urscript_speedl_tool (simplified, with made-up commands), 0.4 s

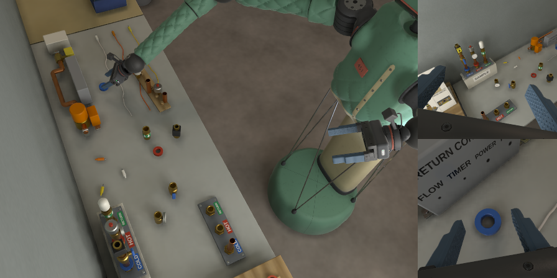R -394 1470 1188, -72 69 6, 9 0 100, 64. L 384 862 512, -92 38 2, 18 38 91, 110. Base. Camera 1523, 5 86 51, 100 -6 0

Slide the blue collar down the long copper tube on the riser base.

right: speedl(in_tool([-0.004, -0.004, 0.010, -0.02, -0.01, 0.01]), a=5)
right: rq_move(107)
left: speedl(in_tool([0.000, 0.000, 0.000, 0.00, 0.00, 0.00]), a=5)
left: rq_move(0)
set_base([0.000, 0.000, 0.000])
